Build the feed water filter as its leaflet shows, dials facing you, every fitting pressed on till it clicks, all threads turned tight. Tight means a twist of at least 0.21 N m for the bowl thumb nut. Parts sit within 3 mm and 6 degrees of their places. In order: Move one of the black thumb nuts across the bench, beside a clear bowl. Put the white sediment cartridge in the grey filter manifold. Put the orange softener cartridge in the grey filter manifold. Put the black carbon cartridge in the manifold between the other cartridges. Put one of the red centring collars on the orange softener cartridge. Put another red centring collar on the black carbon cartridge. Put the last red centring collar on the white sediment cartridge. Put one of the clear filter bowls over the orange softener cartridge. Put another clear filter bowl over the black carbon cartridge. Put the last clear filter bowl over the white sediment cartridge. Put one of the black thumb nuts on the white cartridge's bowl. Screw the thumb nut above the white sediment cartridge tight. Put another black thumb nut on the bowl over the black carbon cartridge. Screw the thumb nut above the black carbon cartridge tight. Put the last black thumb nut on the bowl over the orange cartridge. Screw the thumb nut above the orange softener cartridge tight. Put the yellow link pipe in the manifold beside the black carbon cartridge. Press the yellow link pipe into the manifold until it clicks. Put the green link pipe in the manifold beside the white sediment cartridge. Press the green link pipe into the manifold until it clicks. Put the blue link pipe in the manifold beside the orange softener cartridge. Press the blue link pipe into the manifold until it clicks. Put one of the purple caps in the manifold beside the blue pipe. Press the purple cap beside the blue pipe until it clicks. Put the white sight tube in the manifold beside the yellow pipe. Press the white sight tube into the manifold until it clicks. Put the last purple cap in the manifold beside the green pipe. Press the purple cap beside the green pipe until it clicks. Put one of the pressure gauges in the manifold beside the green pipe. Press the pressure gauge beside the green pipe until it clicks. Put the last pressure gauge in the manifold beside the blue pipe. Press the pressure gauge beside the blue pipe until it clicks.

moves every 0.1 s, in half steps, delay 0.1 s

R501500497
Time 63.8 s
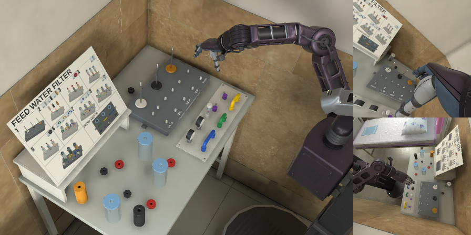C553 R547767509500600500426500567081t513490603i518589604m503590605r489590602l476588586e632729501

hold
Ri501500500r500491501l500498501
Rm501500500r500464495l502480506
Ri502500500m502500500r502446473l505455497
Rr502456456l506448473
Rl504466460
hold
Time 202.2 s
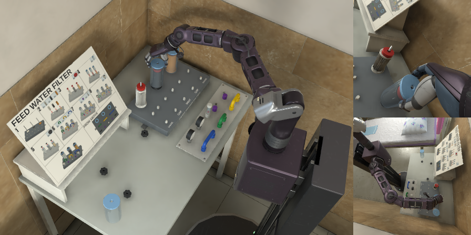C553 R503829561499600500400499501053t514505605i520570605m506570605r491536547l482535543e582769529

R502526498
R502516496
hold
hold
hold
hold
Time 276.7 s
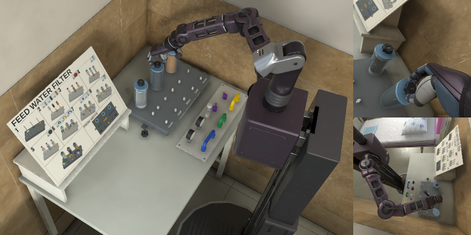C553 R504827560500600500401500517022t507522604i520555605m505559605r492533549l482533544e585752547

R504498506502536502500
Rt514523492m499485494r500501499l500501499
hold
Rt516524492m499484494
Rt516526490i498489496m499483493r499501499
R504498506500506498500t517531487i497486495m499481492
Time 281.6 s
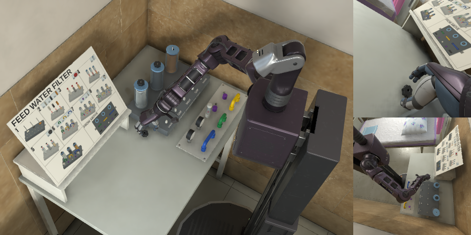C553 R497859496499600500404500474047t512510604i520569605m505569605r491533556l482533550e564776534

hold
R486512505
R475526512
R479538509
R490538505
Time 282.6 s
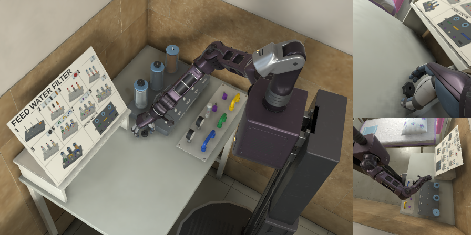C553 R493867498500600500404500473047t512510604i520569605m505569605r491533556l482533550e560780530

hold
Rt500505500i500495500m500495500
Rt500504500i500495500m500495500
Rt500504500i500495500m500495500
Ri500496500m500495500
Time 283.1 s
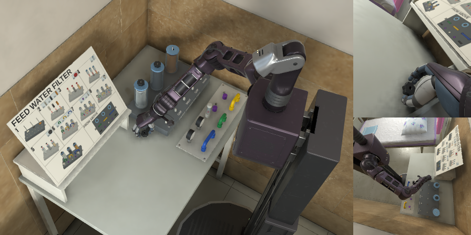C553 R493867498500600500404500473034t513516604i520562605m505562605r491533556l482533550e560780530

Rt500504500i500495500m500495500
Rt500504500i500496500m500495500
Rt500501500i500496500m500495500
Rt500502500i500499500m500499500
Rt500509498i499497499m500497498r500500498l501500498
Rt501515497i499495499m500495498
R508490493t501516496i499494498m500494497r500500497
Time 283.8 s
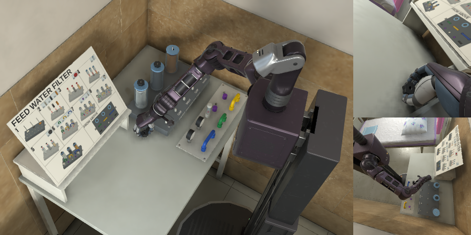C553 R493867498500600500404500473027t513518605i520557605m505557605r491533555l482533550e560780530

R519472487t501516496i499493498m500492497l501500498
R530448496500502500500i499492498r500500498
R535422518500506500500r500500498l501500498e541448545
R541410541500512500500r500500498l500500498
R548416559500516500500
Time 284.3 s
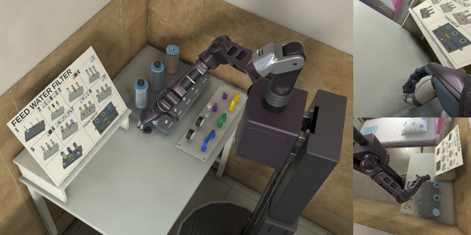C553 R498857499500600500403500475025t513520604i520557605m505557605r492533552l483533547e566775535

R553428571500518500500r500500498l500500498
R554436579500518498500
R552440585500520498500r500501498l500501498
R550446587500522500500
R544450593500522500500
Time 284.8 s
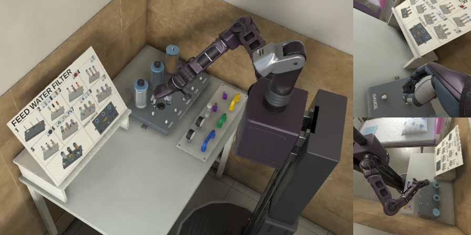C553 R511839517500600500400500490025t513520604i520557605m505557605r492533549l482533544e585760545

R537452598500520500500
R529456600500520498500r500501499l500501499
R521458605500522498500
R515462607502522500500
R509462608502520500500
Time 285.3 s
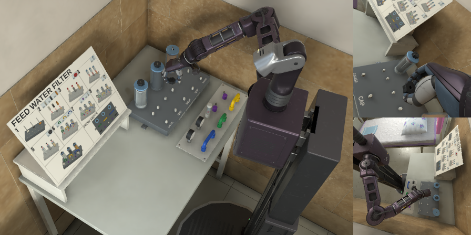C553 R520827543500600500400500509025t513520604i520557605m505557605r492535548l482534543e601750547

R503464608500520500500t502515496r500501499l500501500
R499466608500520500500
R495472609502518500500e474492506
R492476611502518500500
R491488597502516500500
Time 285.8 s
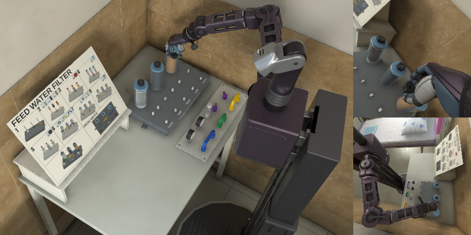C553 R521819571500600500404500526025t513520604i520557605m505557605r492536547l481535543e602748547

R493506571500514500500
R497512542
R499508518502504500500
R500502502
hold
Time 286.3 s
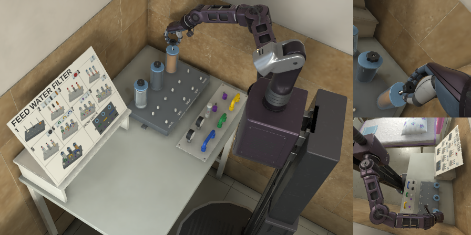C553 R519819588500600500406500535025t513520604i520557605m505557605r492536547l481535543e594749547

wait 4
R500498496
hold
hold
R502510496
R504524496
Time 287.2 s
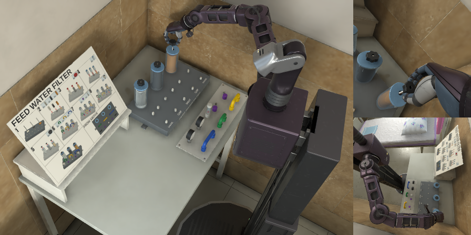C553 R519819588500600500407500536025t513520604i520557605m505557605r492536547l481535543e593749547

R504532496
R502530496500504500500t500515496m500492498
R500518496500522500500
R502506496500542500500
R502500494500556500500
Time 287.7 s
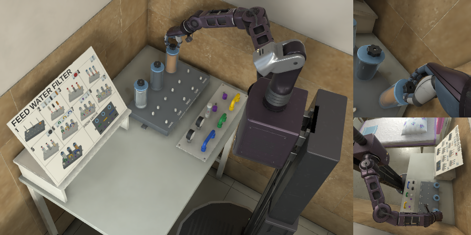C553 R520826587500600500410500545024t512520604i520556605m506557605r492536547l481535543e592751547

R502500496500564500500e498504500
R502500498500566500500t504514497m499490497
R502500498502556500500
R502500498502532500500
hold
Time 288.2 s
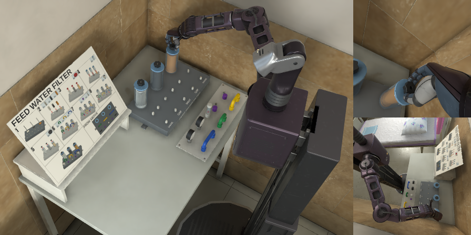C553 R519826587500600500440500580024t512520604i520556605m505557606r492536547l481535543e591751547

hold
Rt502512498i499494499m500493498
Rt501504499i500498499m500497499
R502498496t500499500i500501500m500501500
Rt500497500i500503500m500503500
Rt500495500i500504500m500504500
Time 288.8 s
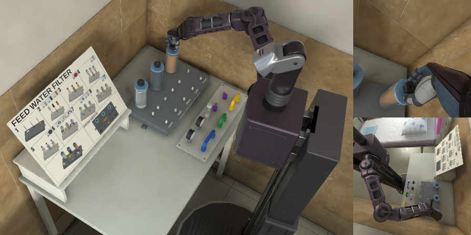C553 R520825587500600500444500583027t513519604i520558605m505559606r492536547l481535543e590751547

Rt500485500i500516500m500516499r500498502l500500502
Rt500485500i500517500m500517499r500498505l500498504
Rt500489500i500512500m500512500r500498505l501498505
Rm500504500r500500503l500499503
Rr500500502
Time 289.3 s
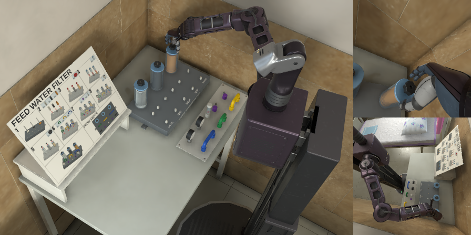C553 R520826587500600500444500583060t512503604i520575605m505576605r492534552l481534547e590751547

Rr500500502l500500501
Rr500500503l501499503
hold
Rl500500501
R502498500
R511500513
R520500533
R513502547
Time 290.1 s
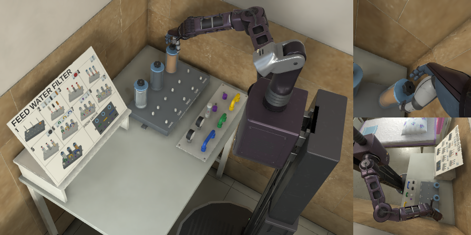C553 R520826588500600500444500583060t512503604i520575605m505576605r492534555l482533550e591751547

R498500554
R475498546500500500500
R462498531
R474498502500498500500
R498498476502496500500
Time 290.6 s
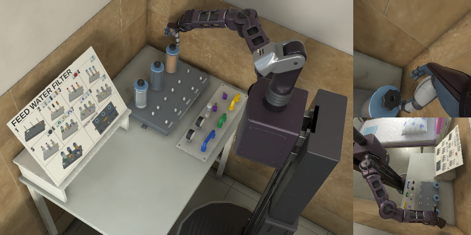C553 R518826600500600500444500583060t512503604i520575605m505576605r492534555l482533549e583754546

R510496463502494500500
R501498458500494500500
R487498461500494502500t504496500
R476498468500494502500t506495500
R468498478500494500500t509498501
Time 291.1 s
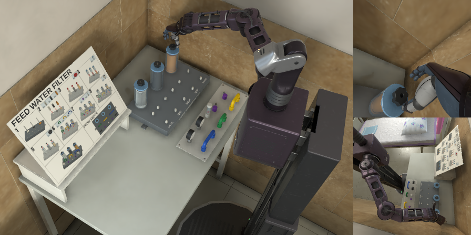C553 R517826593500600501440500580062t506502604i520575605m505576605r492534555l482533549e586753547

R465498488500494500500t511502501
R466498502500494500500t510505501
R475500516500494500500t506508501
R486500523500494500500t502509501
R500500524500494500500t499508500
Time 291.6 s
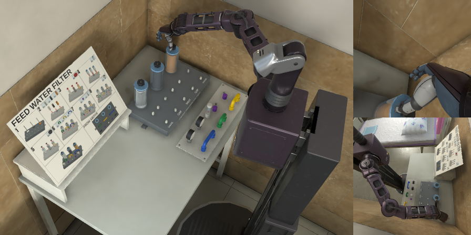C553 R510826593500600500435500576064t518499604i520575605m505576605r492534555l482533549e580754546

R511498521500494500500t497506500
R521498517500494502500t494504500
R528498506500494500500t492501500
R534500496500494500500t490497500
R531502484502494500500t489492500
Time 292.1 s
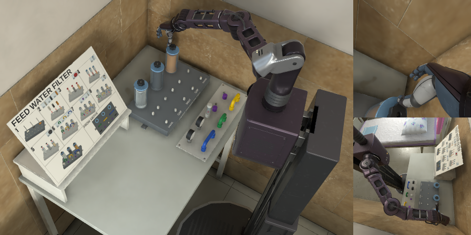C553 R512826598500600500432500573051t520512604i520575605m505576605r492534555l482533549e579756545

R524502472502492500500t490487500
R511502461500492500500t495483500
R497500460500494500500t501483499
R482498467500494500500t505486499
R472498476500494500500t508492499e480498499
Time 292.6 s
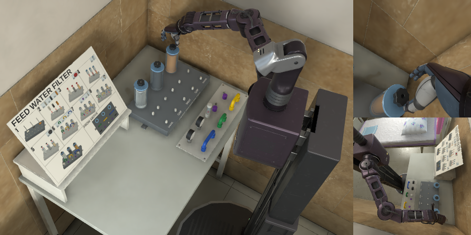C553 R516826592500600500428500569063t504500603i520575605m505576605r492534555l482533549e586754547

R467500488500494500500t510497500
R468498500500494500500t510502501
R475498512500494500500t508506501
R483498521500494500500t503509501
R496500524500494500500t499510501
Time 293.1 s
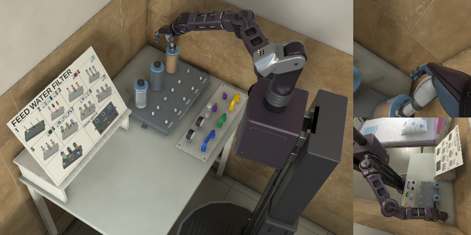C553 R510826591500600500424500565070t517493603i520575605m505576605r492534555l482533549e580755546

R510500523500494502500t495509501
R523500516500492500500t493507501
R533500510502492500500t491504500
R536502498502492500500t489498500
R535502484500492500500t487492500
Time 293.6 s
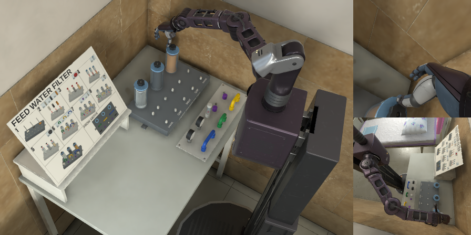C553 R510826596499600500421500561051t522512604i520575605m505576605r492534555l482533549e579756545

R526504472500492498500t487486500
R516504463500494498500t492480500
R497500460500494500500t499480499
R483498463500494500500t505485499
R474498476500494500500t508491500
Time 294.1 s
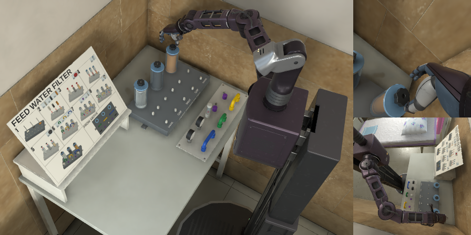C553 R515826592500600500418500557060t502503603i520575605m505576605r492534555l482533549e586755547

R469500486500494500500t510497501
R470498500500494500500t510502501
R473498510500494500500t508507501
R481500519500494500500t503510501
R494500524500492500500t498511501
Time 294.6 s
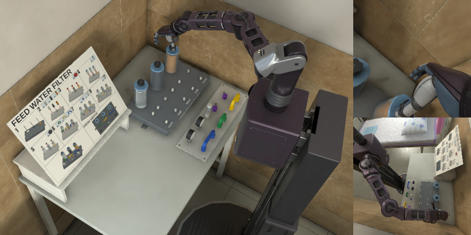C553 R509826590500600500414500552070t519493603i520575605m505576605r492534555l482533549e579757545

R510500523500492502500t495510501
R521500521
R533500510502494500500t491503500
R536502500502492498500t489498500
R535504486500492498500t487492500e535488508
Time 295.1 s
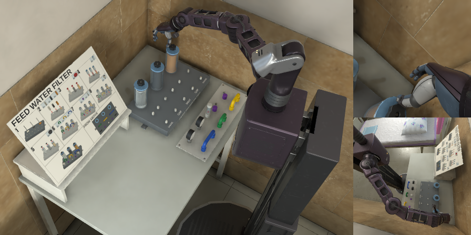C553 R509826595499600500412499548050t522513604i520575605m505576605r492534555l482533549e579759544

R530504474500492500500t486485500e535486510
R518504463500492500500t491479500
R503502458500492500500t499477500
R485500463500494500500t506482499
R474498472500494500500t509490500
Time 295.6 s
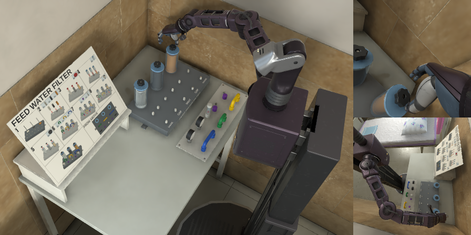C553 R515827591500600500410500543060t501503603i520575605m505576605r492534555l482533549e586756546

R469498486500494500500t511497501
R468498498498494500500t511503502
R473498510500494500500t508509501
R479500519500494500500t503512501
R494500524500494500500t497510501
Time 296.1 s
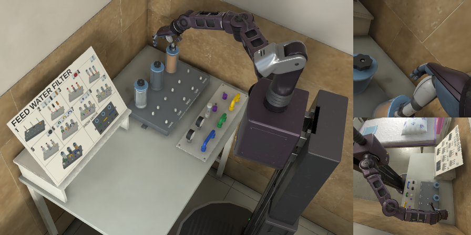C553 R509826589500600500407500538071t518492603i520575605m505576605r492534555l482533549e580758545

R510502525500492500500t493507501
R523502518502492500500t492503501
R533502510502492500500t488500500
R538502497500492500500
R539504487500492500500t486489499
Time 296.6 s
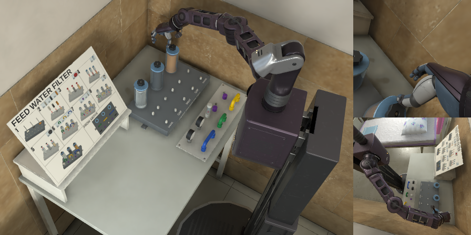C553 R508826593500600500406500533050t522513604i520575605m505576605r492534555l482533549e576760544

R534504476500492498500t488482499
R528504464500492498500t493476500
R514502467t501477500
Rt506486499
R499498492t507499501
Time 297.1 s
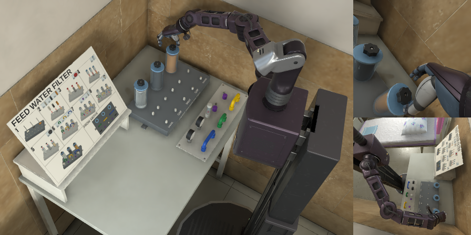C553 R515827590500600500404500528063t504500603i520575605m505576605r492534555l482533549e586758546

Rt506506502
Rt504508502
R508498495500494500500t502512501i500496500m500495500
R519496491500484500500t501501501
R525496488500480500500t501499500i500496500m500495500
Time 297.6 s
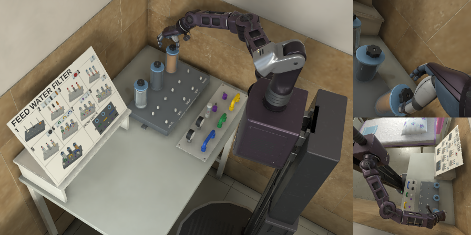C553 R515827589500600500403500526061t512501604i520575605m505575605r492534555l482533549e586758546

R522498493i500495500m500495500
R514498493m500496500
Rt500502500i500499500m500499500
Rt500509500i499497499m500497499r500500499l501500500
Rt500510500i500498500m500499500r500500501
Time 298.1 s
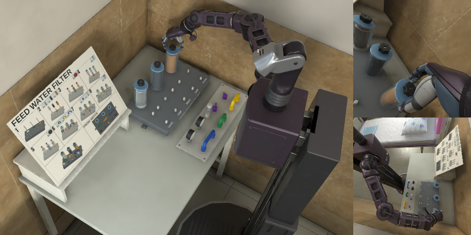C553 R520827587500600500402500518055t513500604i520568606m505568605r492534555l482533549e590758546

Rt500504500m500497500r499500500
Rt500508500i500495500m500495499r500500499l500500499
Rt500502500i500499500m500499500r499500500l500499500
Rt500503500i500497500m500497500r500500501
Rt500505500i500495500m500496501r500500501
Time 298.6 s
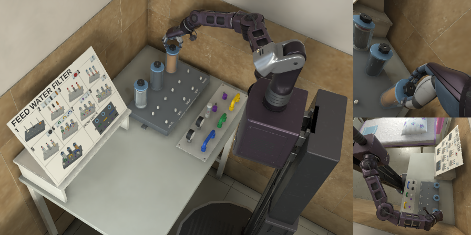C553 R520827587500600500402500518040t513512605i520564605m505563605r492534555l482533549e590758546

Ri500495500l500500501
Rt500505500i500495500m500495500
Rt500505500i500495500m500495500
Rt500505500i500495500m500495500
Rt500505500i500495500m500499500
